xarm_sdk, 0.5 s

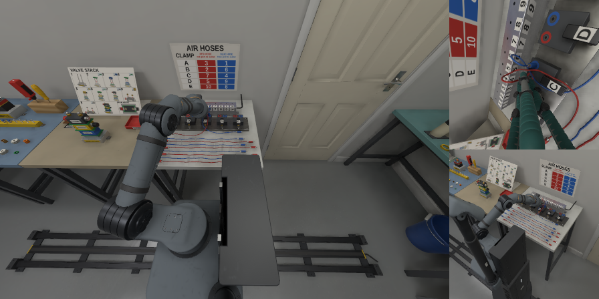R 87 -682 936, 1 -72 -69, -86 35 -37, 15. Base. Head -89 52. Camera -59 94 1543, 1 -62 -79, -100 -1 0
arm.set_servo_cartesian([87.0, -681.8, 935.9, -151.9, -38.2, -130.1])
arm.set_gripper_position(97)
base.move(0.0, 0.0, 0.0)
head.move(-89.4, 52.0)

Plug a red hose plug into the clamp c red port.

arm.set_servo_cartesian([87.6, -681.9, 922.8, -151.9, -38.3, -130.2])
arm.set_gripper_position(0)
base.move(-0.2, 0.0, 0.0)
head.move(-89.3, 52.0)
